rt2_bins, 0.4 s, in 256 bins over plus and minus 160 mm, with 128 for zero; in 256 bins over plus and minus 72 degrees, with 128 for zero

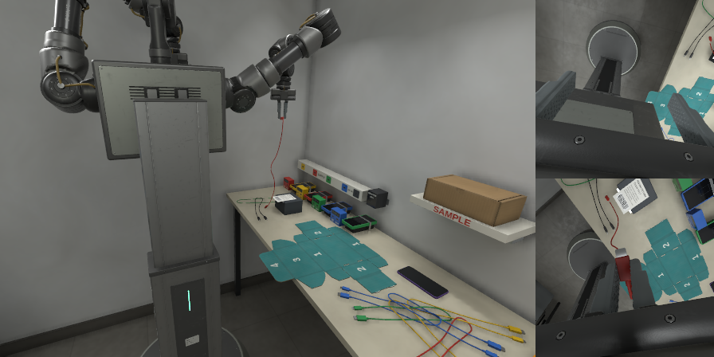R 235 -529 520, 1 -1 -100, -35 -94 0, 15. L 260 -57 639, 0 0 -100, 0 -100 0, 110. Base. Camera -919 85 653, 85 -41 -32, -42 -91 3

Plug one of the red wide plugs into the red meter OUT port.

0 127 128 133 128 128 128 254 128 128 128 128 128 128 0 128 128 128
